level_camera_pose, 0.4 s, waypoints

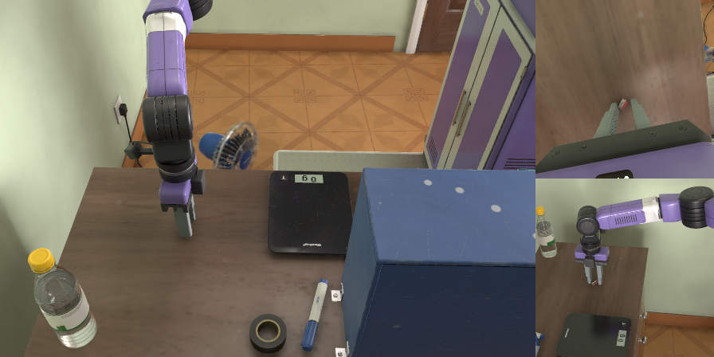R -155 780 642, 0 100 0, 6 0 100, 28. Camera 1563, 0 71 70, 100 0 0
R461695410500600500506500600028

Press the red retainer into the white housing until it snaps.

R460695410500600500567500574028
